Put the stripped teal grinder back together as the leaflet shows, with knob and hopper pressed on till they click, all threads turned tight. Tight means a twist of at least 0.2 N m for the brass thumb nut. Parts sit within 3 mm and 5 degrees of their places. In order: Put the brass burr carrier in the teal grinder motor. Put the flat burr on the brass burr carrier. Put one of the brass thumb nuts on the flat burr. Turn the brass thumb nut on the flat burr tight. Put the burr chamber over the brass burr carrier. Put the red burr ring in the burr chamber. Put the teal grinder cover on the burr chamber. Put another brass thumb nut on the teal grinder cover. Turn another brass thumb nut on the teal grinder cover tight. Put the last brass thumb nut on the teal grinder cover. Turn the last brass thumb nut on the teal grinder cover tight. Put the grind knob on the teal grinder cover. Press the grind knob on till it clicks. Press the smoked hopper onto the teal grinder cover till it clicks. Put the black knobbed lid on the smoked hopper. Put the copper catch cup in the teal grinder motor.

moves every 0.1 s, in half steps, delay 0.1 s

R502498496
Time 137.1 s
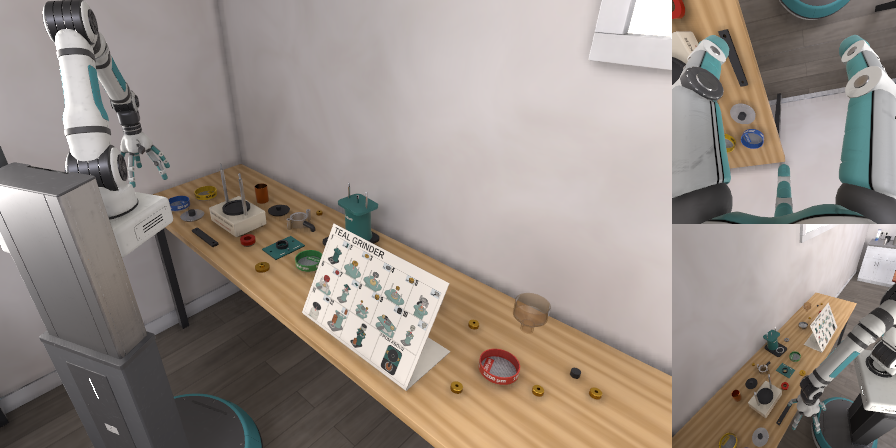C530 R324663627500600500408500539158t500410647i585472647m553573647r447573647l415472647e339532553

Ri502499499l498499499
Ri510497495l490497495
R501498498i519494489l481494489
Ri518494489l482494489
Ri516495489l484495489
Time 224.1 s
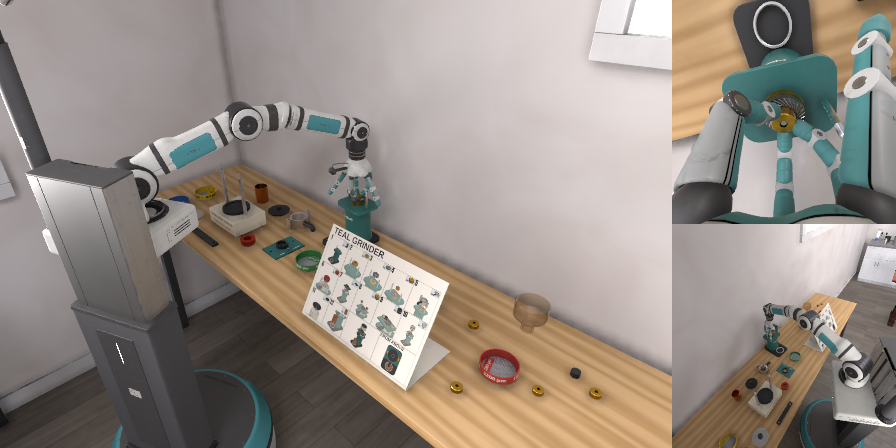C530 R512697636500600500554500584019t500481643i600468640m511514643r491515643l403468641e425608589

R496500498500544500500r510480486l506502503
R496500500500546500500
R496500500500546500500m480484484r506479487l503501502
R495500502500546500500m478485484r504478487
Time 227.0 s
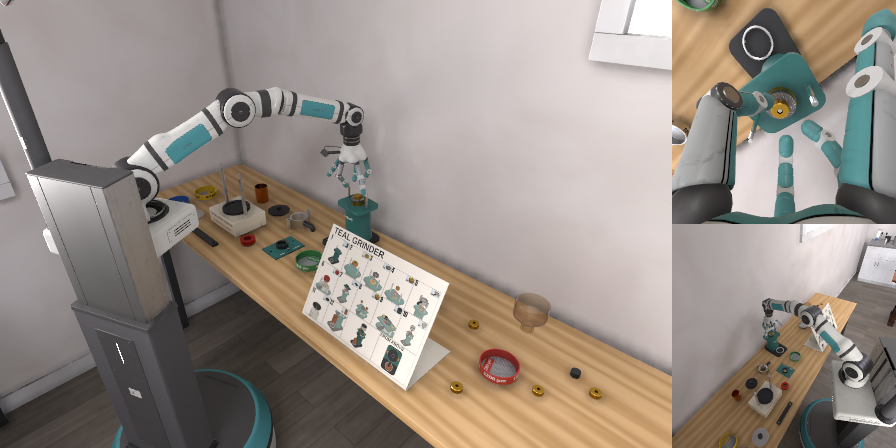C530 R504681639501600500584499554052t500464646i604466637m520526646r482528646l397466637e417592588

R424486538500538500500t500487501m508512501r491510501l493498494
R423506540500538500500t500492500l496499496
R424520538502538501500t500497500i504499497m503505500r496504500
R430536534501538503500i504499497l498499499
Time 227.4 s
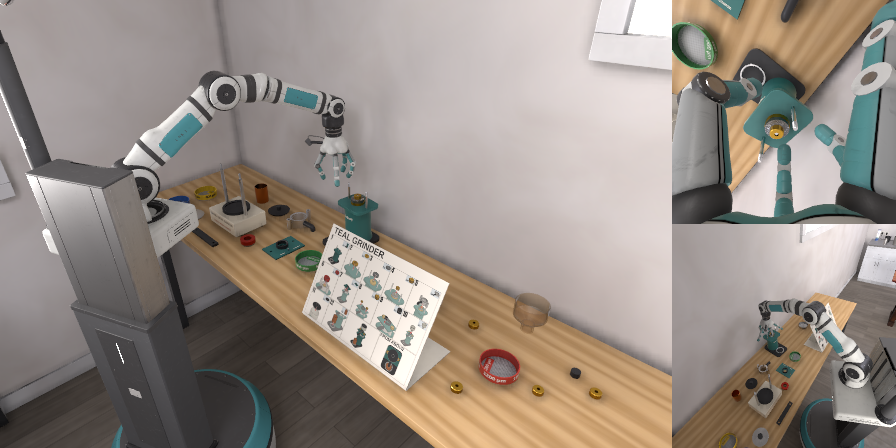C530 R491679646501600500595499532080t500450647i608465634m528538647r472538647l389464631e410584590

R436550530499538502500i504499496r499501500
R444560526500536500500i503499497
R448564526502536501500i503499497
R449564524502538501500
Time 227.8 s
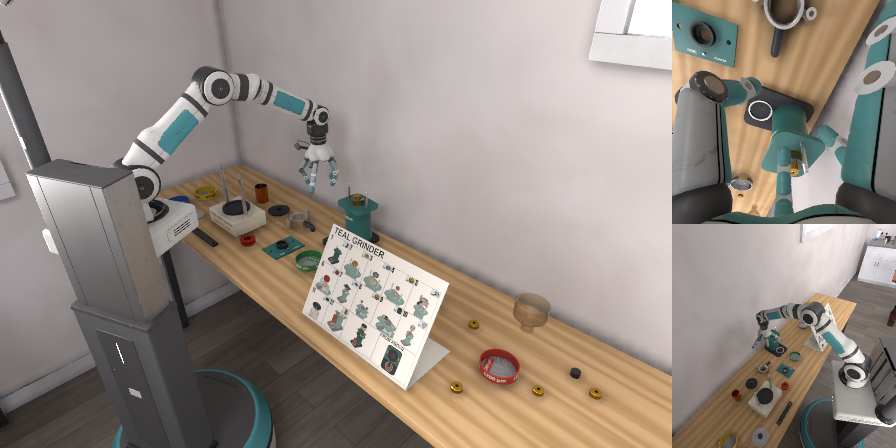C530 R475692654501600500600499500083t500450647i610465632m529540647r471540647l387463629e405583595

R450566527500538500500
R449564529500538500500i503499497
R448562531502538501500
R448562531502536501500
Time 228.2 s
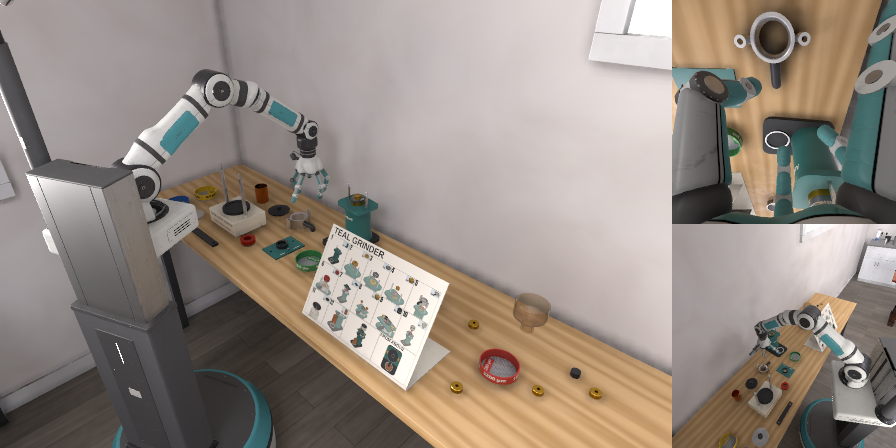C530 R465706660500600500596500472083t500450647i611464631m529540647r471540647l387463629e404587601

R450564531500536500500
R454562528500536500500
R461558525503532499500
R474548515503524499500
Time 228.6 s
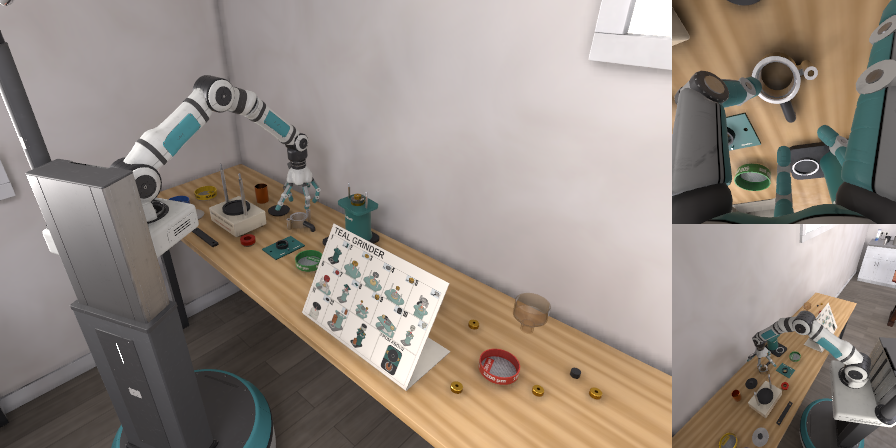C530 R454720667500600500585500447083t500450647i611464631m529540647r471540647l387463629e402593608

R484536508500516500500
R495518502500508500500
hold
hold
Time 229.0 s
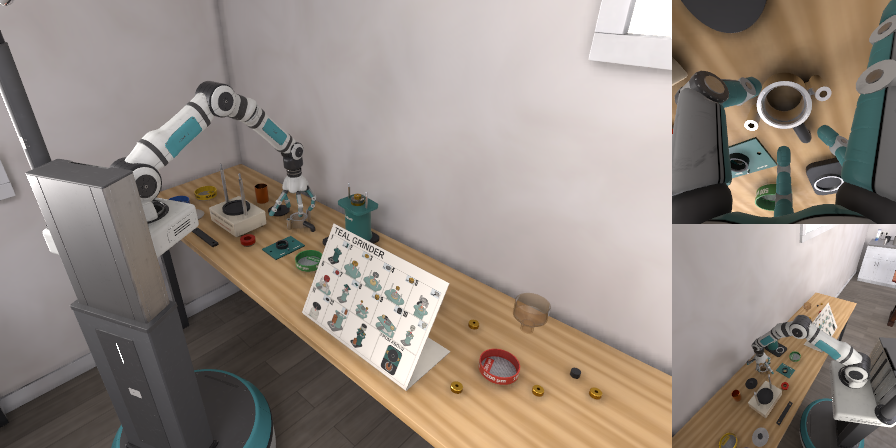C530 R452727669501600500579500438083t500450647i611464631m529540647r471540647l387463629e402597610

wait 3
R501498498
hold
hold
R501498498
hold
hold
R499512497
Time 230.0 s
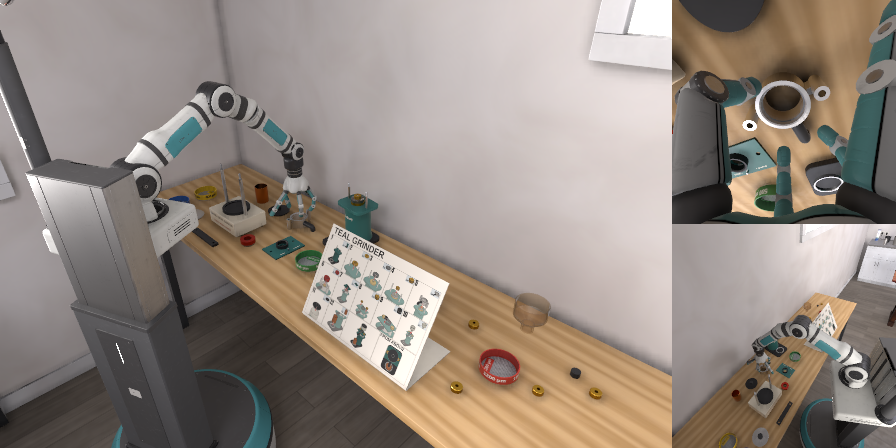C530 R452727669501600500579500439083t500450647i611464631m529540647r471540647l387463629e403597610

R500526496
R500536496
R499536497
R498532499
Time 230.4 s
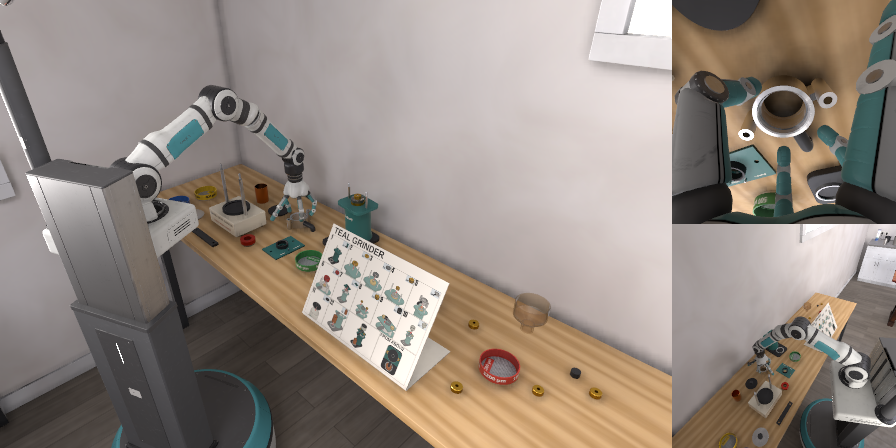C530 R452733668500600500579500439083t500450647i611464631m529540647r471540647l387463629e404600611

R498524499
R499512497
hold
hold
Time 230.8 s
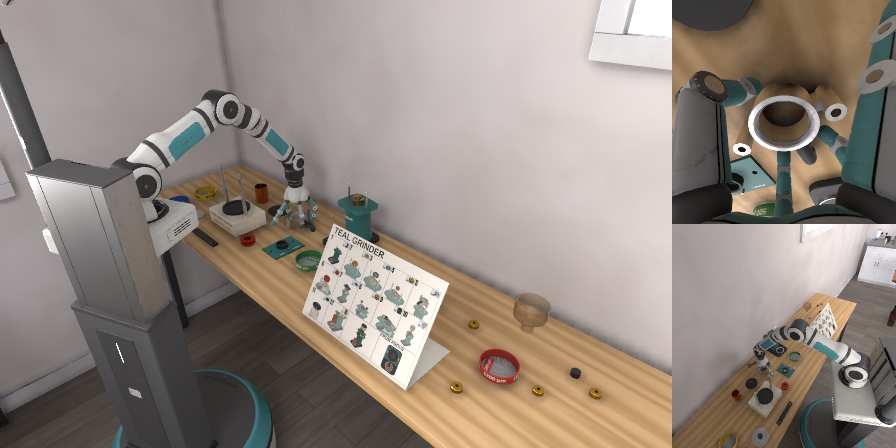C530 R452738668501600500579500439083t500450647i611464631m529540647r471540647l387463629e405604612

Rt500502500i501499498m499499500r501499500
Rt500505500m497496500r503496500
Rt500508500m495493500r505493500
Rt500505500i503499497m497496500r503496500
Rt500505500m497496500r503496500
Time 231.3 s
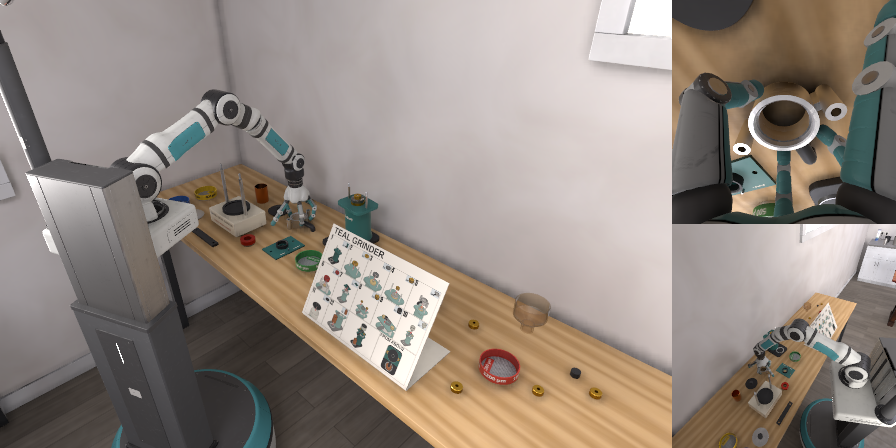C530 R452737668501600500579500439075t500455647i609464633m527537647r473537647l387463629e405604612

Rt500504499r502498499
Rt500513496i501500499m493491497r506491497l504502504
Rt500520492i498501502m489485494r511485494l506502505
R501494498t500523491i495502504m488483493r512484493l506502505
R501480498500502500500t500522492i495502504l506502505
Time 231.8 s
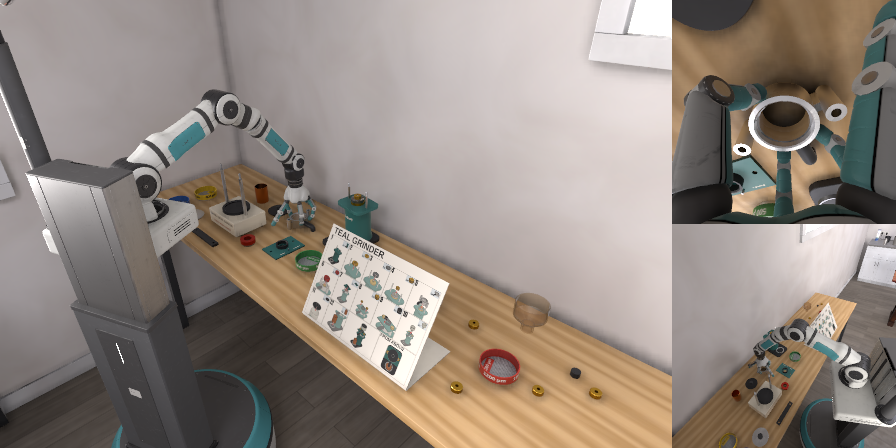C530 R452738668501600500579500439068t500458646i608465634m525535646r475534646l390464632e405604612

R503462497500506500500i495502504r511484494l506502505
R511446494500518500500t500521492i494502504l506502505
R520434489500528500500l506502504
R526428485500534500500l505502504
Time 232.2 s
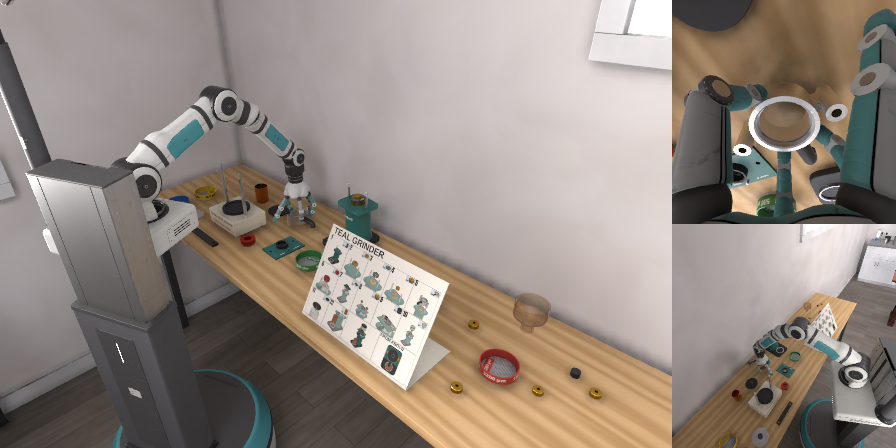C530 R454729668500600500573500432068t500459646i600468640m525535646r476534646l398467638e404597609

R531428483500536500500i496501503l504501503
R537432479500538500500i495501503l503501502
R540434476500538500500i497501502l499500499
R534432475500538500500i501500499
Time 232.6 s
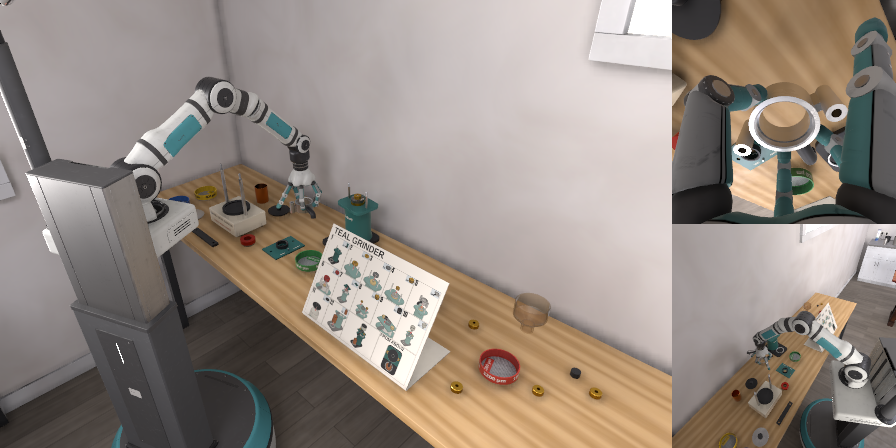C530 R460716664501600500555500416068t500459646i597469642m525535646r476534646l402468642e404592605

R525428476500538500500i501500499m489483493l501500500
R518424477500538500500
R516424476500538500500i497501501l504501502
R519426475500536500500i497501502l504501502
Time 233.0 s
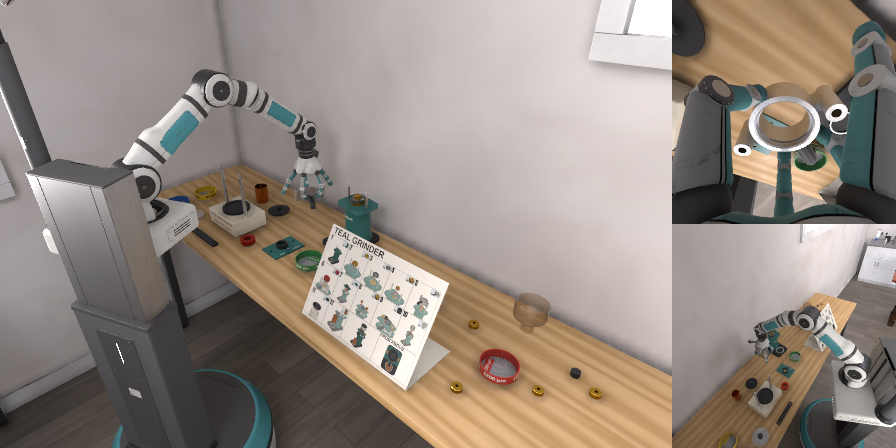C530 R467700659500600501525501403068t500459646i595469642m525535646r476534646l404469642e403582597

R524430473499536502500i496501502l504501502
R534434471499538502500l504501502
R543440470500538500500
R550450469498536499500i498501500l503501501
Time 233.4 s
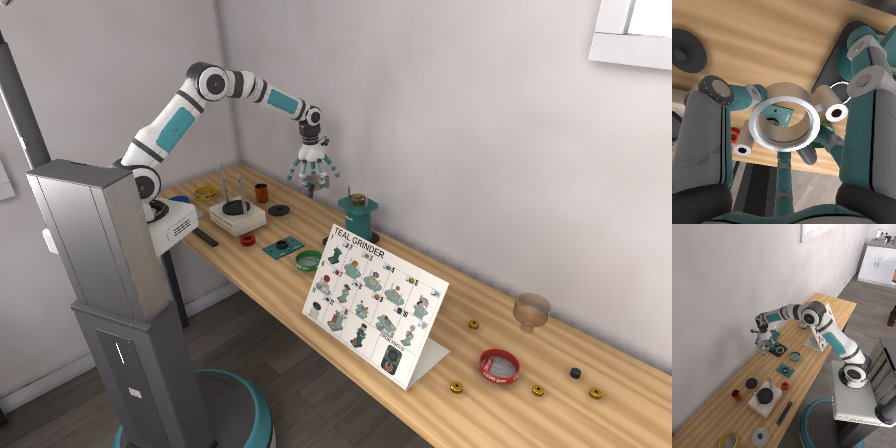C530 R473685653500600501497501400068t500459646i591470645m525535646r476534646l408470644e403578592

R557460467498536499500
R564470466500538500500
R567478465500538500500
R568484465500538500500
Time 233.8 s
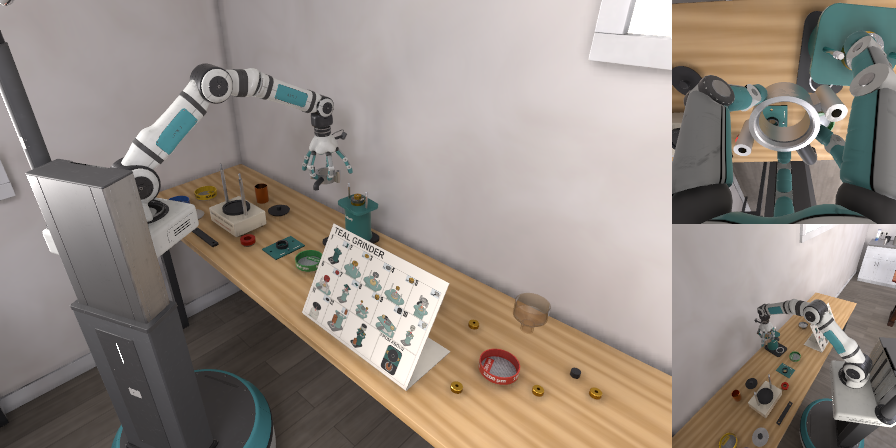C530 R484678647500600500472500404068t500459646i589471645m525535646r476534646l411471645e407580590

R569490468500536500500
R569494470500536500500
R567498469501536498500
R562502471501534498500
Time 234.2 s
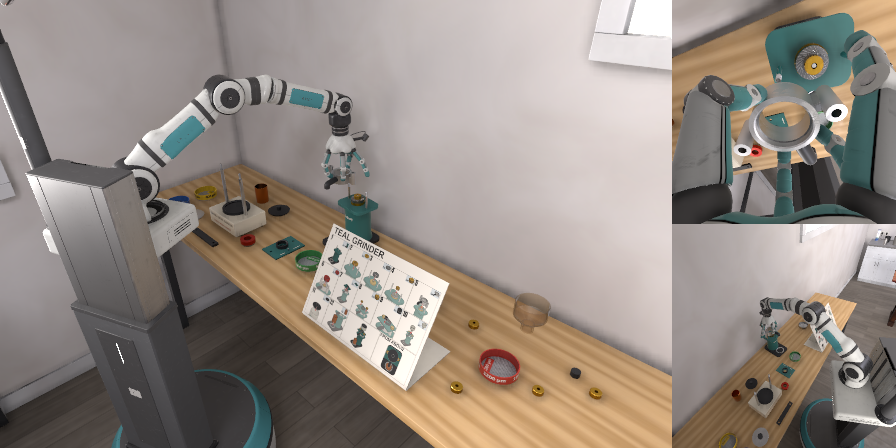C530 R502676640500600501444500417068t500459646i589471644m525535646r476534646l411471645e418592588

R551504476498528499500
R532510485498520499500
R516512493501510498500
R503504497501504498500
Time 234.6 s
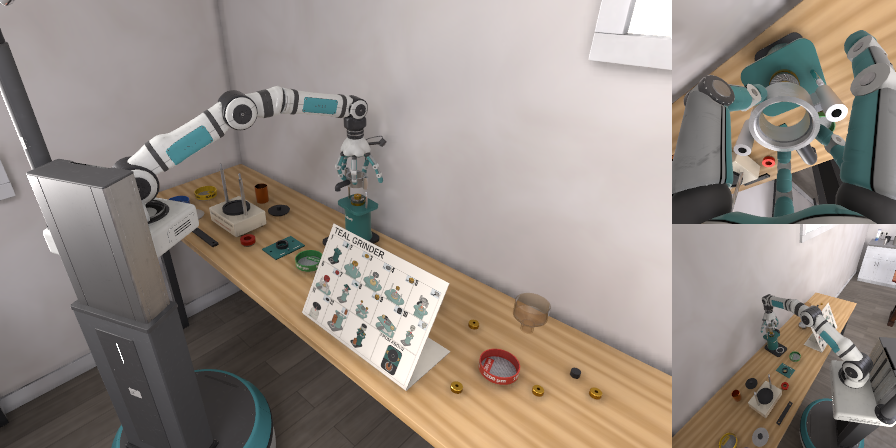C530 R511678636500600500430500429068t500459646i589471644m525535646r476534646l411471645e423600587

hold
R496496498
hold
hold
hold
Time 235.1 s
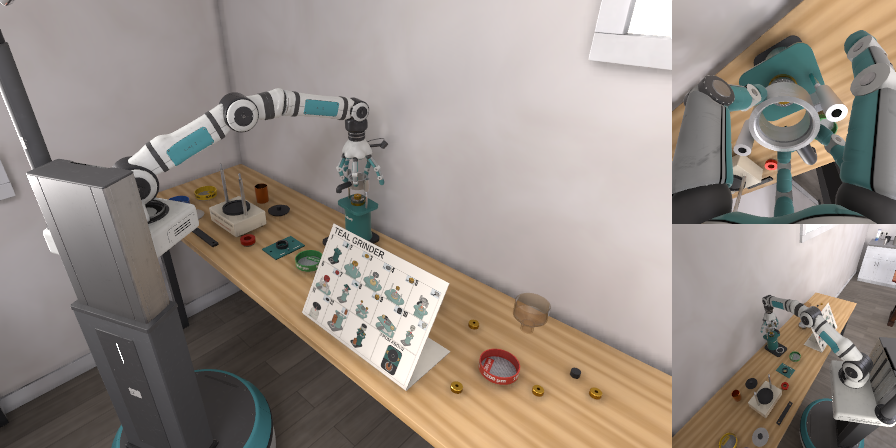C530 R512680635501600500429501430068t500459646i589471644m525535646r476534646l411471645e423601587

R494496498
hold
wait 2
R496496500
R497498501
